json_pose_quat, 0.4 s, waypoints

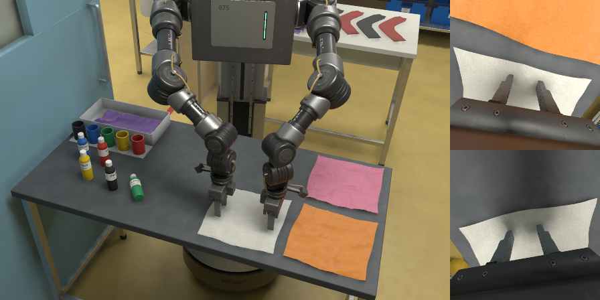R 531 -33 18, 1 0 -100, -97 24 -1, 46. L 574 142 18, 0 0 -100, 97 -24 0, 46. Base. Camera 1684 65 1142, -79 -6 -61, -9 100 1
{"right": {"position": [0.531, -0.033, 0.018], "rotation": [0.003, -0.615, 0.788, -0.002], "gripper": 0.046}, "left": {"position": [0.574, 0.142, 0.018], "rotation": [0.002, -0.788, -0.615, 0.001], "gripper": 0.046}, "base": [0.000, 0.000, 0.000]}

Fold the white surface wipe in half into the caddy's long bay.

{"right": {"position": [0.530, -0.033, 0.014]}, "left": {"position": [0.573, 0.142, 0.013]}, "base": [0.000, 0.000, 0.001]}
